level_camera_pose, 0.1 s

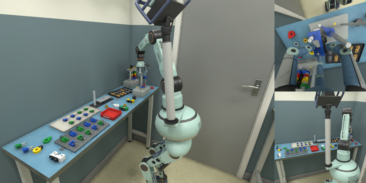R 52 425 1532, 8 100 -5, -95 6 -32, 26, tips 0 -24 146, 20 11 146, -14 7 144. Base. Camera 597, 1 36 93, 100 -3 0
R513606633508600495405506468026t500500500i500500500m500500500 B500500500

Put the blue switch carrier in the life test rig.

R513615633508600495405505468011t500516492i483485490m506495497
